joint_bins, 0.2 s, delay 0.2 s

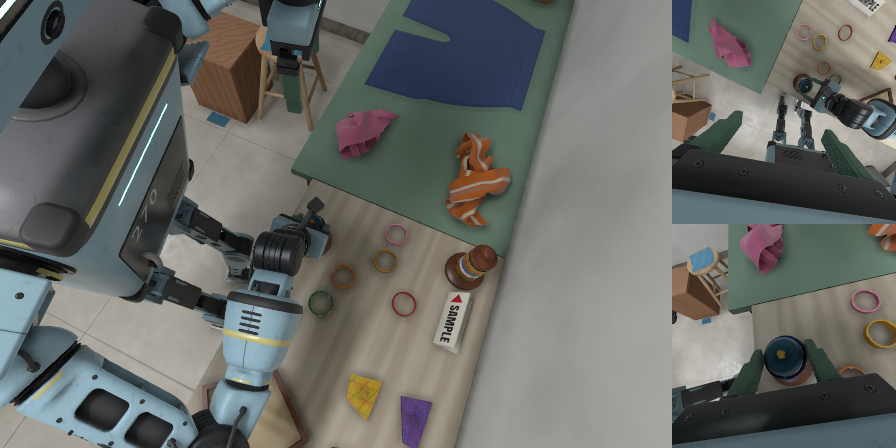R joints 72 26 -81 120 -129 60 13, 353 67 909, 13 62 -77, 98 -22 -1, 57. L joints 127 36 -64 114 -58 115 -91, 330 157 1259, 0 0 -100, 0 -100 0, 110. Torso joints 475. Base. Camera 434 -230 1641, -4 39 -92, 98 18 4

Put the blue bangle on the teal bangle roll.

127 128 128 127 127 127 128 174 128 128 128 128 128 128 128 255 128 128 128 128
